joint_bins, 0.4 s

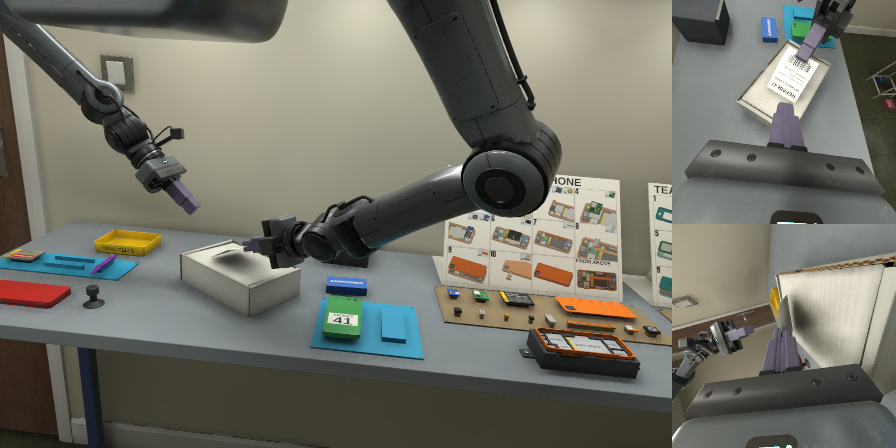R joints 22 34 -85 93 -2 8 -64, 303 72 114, 19 92 -34, -7 -34 -94, 0. L joints 48 77 -103 114 -14 12 -147, 301 231 166, 15 -73 -67, -98 -21 0, 0. Torso joints 623. Base. Camera -421 -462 458, 86 41 -31, 45 -89 7

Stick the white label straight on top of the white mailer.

125 123 127 111 131 140 124 0 123 93 129 96 131 129 129 0 128 128 128 128
